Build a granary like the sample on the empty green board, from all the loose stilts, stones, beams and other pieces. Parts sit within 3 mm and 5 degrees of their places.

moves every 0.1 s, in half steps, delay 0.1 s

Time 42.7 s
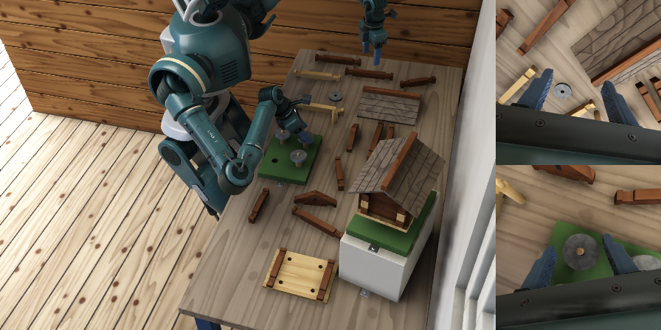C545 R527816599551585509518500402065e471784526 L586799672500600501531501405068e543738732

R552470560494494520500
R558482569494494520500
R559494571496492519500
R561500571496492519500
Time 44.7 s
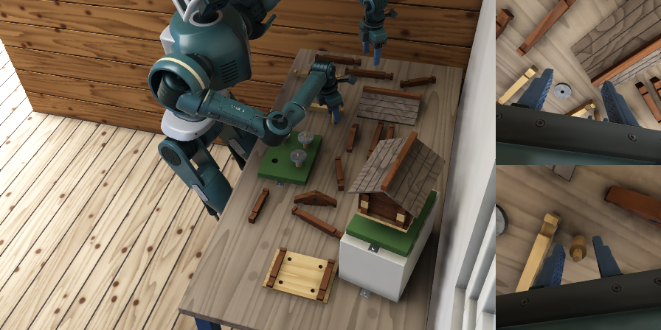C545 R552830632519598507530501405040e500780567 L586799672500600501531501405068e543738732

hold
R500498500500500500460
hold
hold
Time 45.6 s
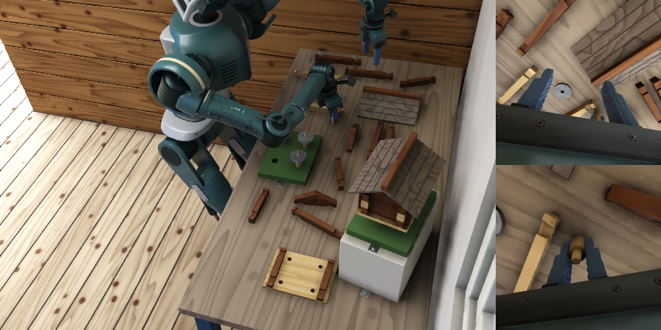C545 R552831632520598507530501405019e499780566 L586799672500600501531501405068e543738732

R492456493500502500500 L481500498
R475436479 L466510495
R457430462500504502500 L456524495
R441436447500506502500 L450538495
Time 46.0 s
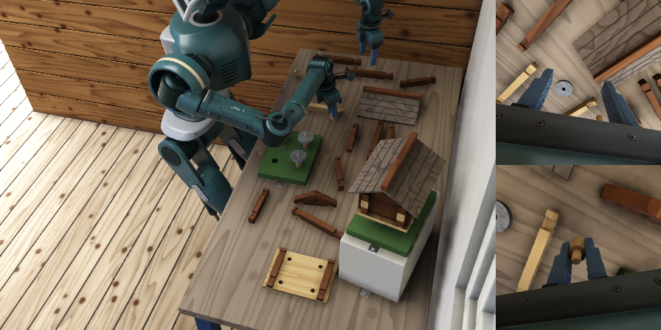C545 R550822630520598507529501404019e500778563 L582800672500600501531501405068e542738734

R431446439 L447544493
R424456435498504502500 L445546494
R421466431498506502500e469480423 L445546494
R421474429498506502500e462480418 L447548493
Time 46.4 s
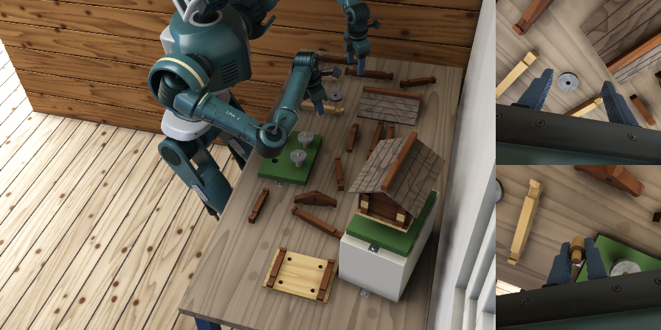C545 R536810618520598507526501404019e495775549 L571809670500600501531501405068e539741736

R419480430500504502500e455472418 L449548493
R417486428500504502500e447470417 L454548494
R415492429500506502500e438476424 L458544495
R417504430e425496430 L471534496
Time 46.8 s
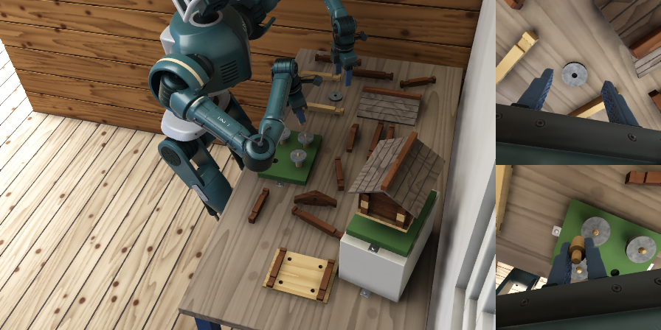C545 R520805604521598506523501403019e486770531 L561819669500600501531501405068e539744737

R417518430500504502500 L481526498
R425540437500506502500 L492516500
R435556447
R458560466498504502500 L500500500
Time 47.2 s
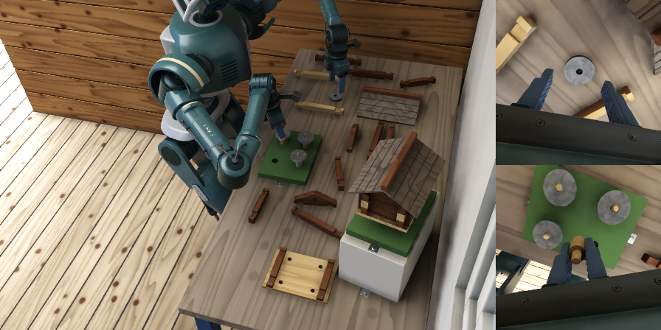C545 R503809589521598505519501402019e469771517 L556824668500600501531501405068e539745737

R478554484
R493534495
hold
hold
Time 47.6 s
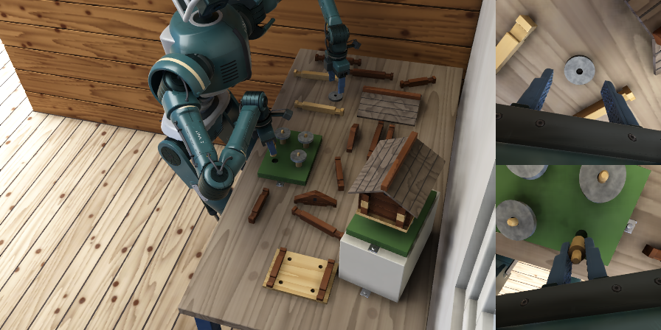C545 R497820585520598504517500402019e458775514 L556824669500600501531501405068e539745737

hold
hold
R504508499 L500514498
R507516496 L500530498
R505520495 L500544498498500500500
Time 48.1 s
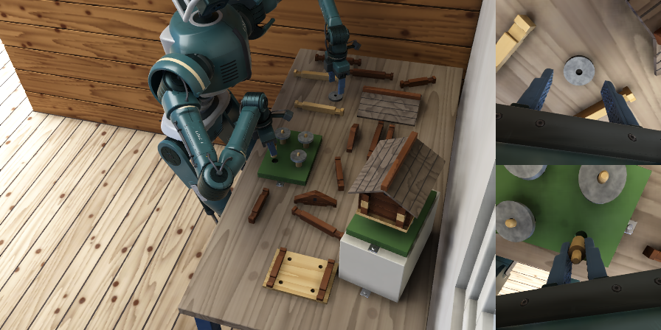C545 R498821585520598504518500402019e458776514 L556826668500600501531501405068e540745737

R503520497 L497548497e510516492
R500524500e496510501 L498542498e508518490
R500526500e492508502 L500530500
R500524500 L500514500
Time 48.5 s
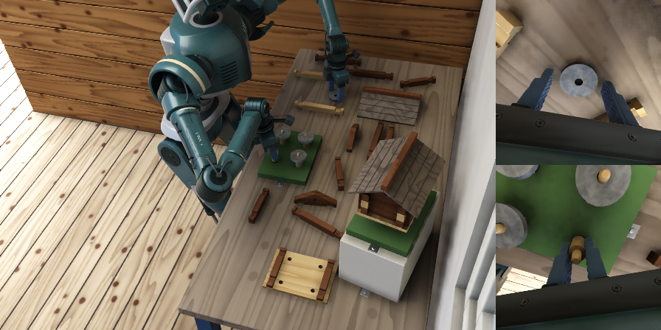C545 R498825584520598504517500402019e457778514 L556835668499600500531500405068e542748734

R500524500
L500502500
hold
hold
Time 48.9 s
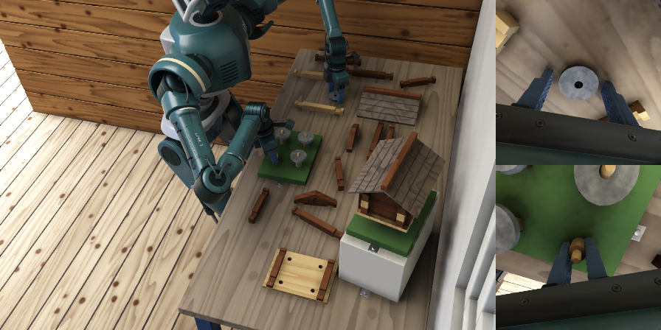C545 R498829584520598504517500402019e455779514 L555836668500600500531500405068e542748734

R500502500500500500514 L500500500500500500460
L500500500500500500460
R500500500 L500500500500500500460
L500500500500500500460
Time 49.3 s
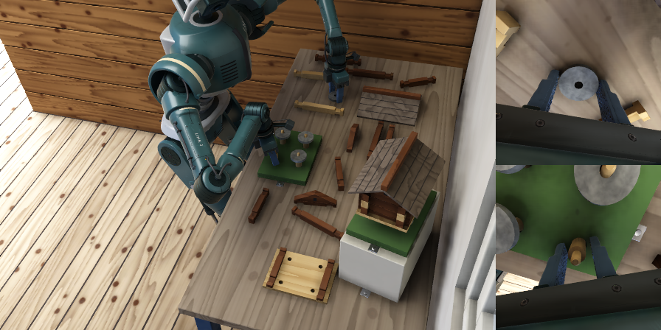C545 R498829584520598504517500402033e455779514 L555836668499600500531500405049e542748734

L500500500500500500490
L500500500500500500490
R500486500 L500488498500500500490
R500464500 L497468495
